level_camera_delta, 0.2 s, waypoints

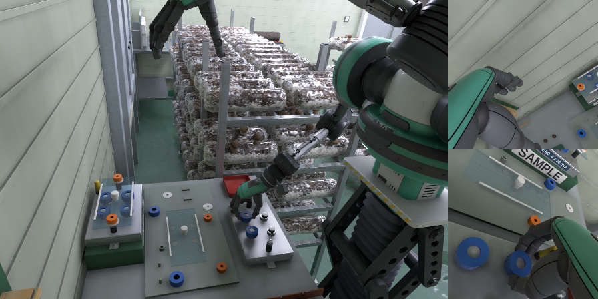R 113 663 763, 0 100 -2, -100 1 5, 30, tips 15 23 125, 24 69 125, 6 69 125, -10 43 56, -22 42 51. L -57 115 576, 0 100 0, 98 0 22, 96, tips 15 12 123, 21 -106 124, 4 -106 125, -13 -107 122, -28 -104 102. Base. Camera 720, 3 48 87, 100 -6 0

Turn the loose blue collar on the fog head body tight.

R499499500501500500485t503516496i499493499m500493498r500499500l501500500 L499500501 B500500500
